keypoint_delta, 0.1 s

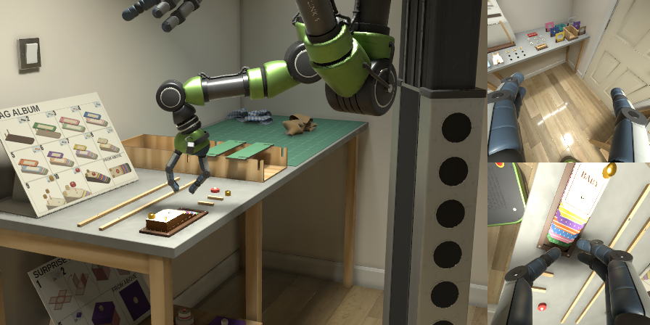R -153 467 1658, -19 98 -6, -98 -19 -10, 24, tips 0 -21 145, 12 21 146, -12 20 147. L -140 23 1008, -73 57 -38, -47 -1 88, 126, tips 0 75 145, 12 -74 147, -12 -74 147. Base. Camera 547, 0 24 97, 100 0 0

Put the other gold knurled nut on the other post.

R543505573502502515499500488t500500500i500500499m500500500 L500500500 B500500500
